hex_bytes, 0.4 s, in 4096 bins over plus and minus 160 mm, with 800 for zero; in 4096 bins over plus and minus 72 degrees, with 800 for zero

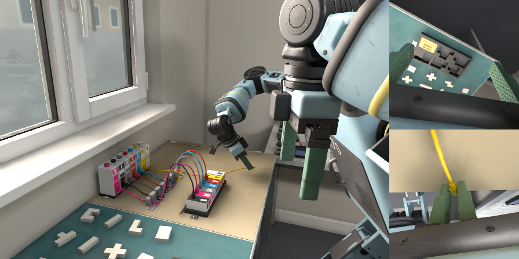R 217 484 1027, 58 81 5, -8 -1 100, 11. L 152 185 382, -1 100 0, -7 0 -100, 110. Base. Camera 526, 0 31 95, 100 -1 0

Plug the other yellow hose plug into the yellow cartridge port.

7E66143657FD815805FFF800800800800800800000800800800
